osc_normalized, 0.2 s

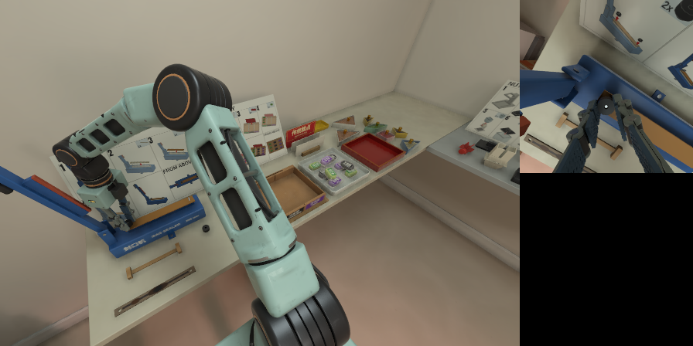R 548 237 105, 2 3 -100, 76 -65 -1, 23. Base. Camera -10 91 673, 62 -40 -68, -54 -84 0

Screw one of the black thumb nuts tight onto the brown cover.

[0.002, 0.005, -0.002, 0.002, 0.026, -0.703, 0.99, 0.000, 0.000, 0.000]
